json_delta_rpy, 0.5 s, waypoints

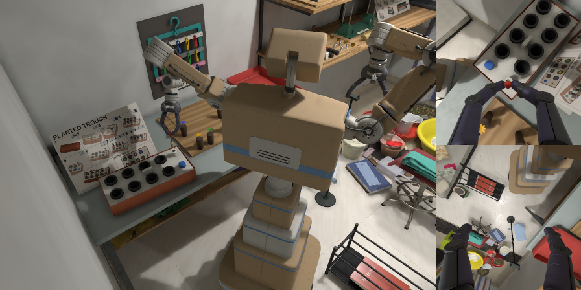R 291 -251 379, 0 0 -100, 0 100 0, 126, tips 0 -74 146, 0 74 147. L -39 522 209, -43 -7 -90, -18 98 1, 7, tips 0 12 146, 0 -12 146. Base. Camera -948 -227 1127, 66 36 -66, 44 -90 -5

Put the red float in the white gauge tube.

{"right": {"position": {"x": 0.1, "y": -0.2, "z": 0.1}}, "left": {"position": {"x": -3.2, "y": -2.2, "z": -11.8}, "rotation": {"roll": -0.1, "pitch": 0.1, "yaw": 2.1}, "grip": 0.00, "thumb": {"thumb_x": 0.0, "thumb_y": -12.7, "thumb_z": -5.8}, "index": {"index_x": 0.0, "index_y": 17.8, "index_z": -8.5}}}
